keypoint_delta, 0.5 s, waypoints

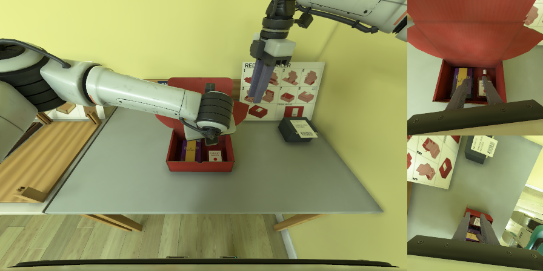R 174 253 407, 0 100 -3, 18 -3 -98, 30. L 8 377 331, -5 85 52, 98 -5 17, 43. Base. Head 0 48. Camera 527, 0 74 67, 100 0 0

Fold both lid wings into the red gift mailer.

R478518534506501501492501500 L409434517465514482504518454 B500500500 E500500
